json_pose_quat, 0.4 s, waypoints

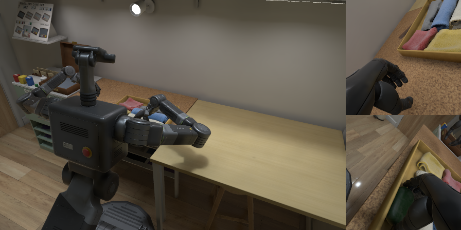R 406 -28 779, 0 0 -100, -1 100 0, 96, tips 15 -10 124, 21 104 125, 4 104 126, -13 104 122, -28 99 105. L 516 407 849, 3 -10 -99, -75 65 -9, 30, tips 15 -25 125, 21 -69 126, 4 -69 126, -12 -70 122, -27 -72 110. Base. Camera -577 -663 1602, 77 34 -54, 40 -92 -1
{"right": {"position": [0.406, -0.028, 0.779], "rotation": [0.000, 0.006, -1.000, 0.001], "gripper": 0.096, "thumb": [0.015, -0.010, 0.124], "index": [0.021, 0.104, 0.125], "middle": [0.004, 0.104, 0.126], "ring": [-0.013, 0.104, 0.122], "little": [-0.028, 0.099, 0.105]}, "left": {"position": [0.516, 0.407, 0.849], "rotation": [0.009, 0.414, -0.909, 0.053], "gripper": 0.030, "thumb": [0.015, -0.025, 0.125], "index": [0.021, -0.069, 0.126], "middle": [0.004, -0.069, 0.126], "ring": [-0.012, -0.070, 0.122], "little": [-0.027, -0.072, 0.110]}, "base": [0.000, 0.000, 0.000]}

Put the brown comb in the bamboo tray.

{"right": {"position": [0.406, -0.028, 0.789], "rotation": [-0.001, 0.006, -1.000, -0.001], "index": [0.021, 0.103, 0.125], "little": [-0.028, 0.102, 0.103]}, "left": {"position": [0.515, 0.407, 0.850], "rotation": [0.006, 0.414, -0.909, 0.052], "gripper": 0.031, "little": [-0.027, -0.073, 0.109]}}
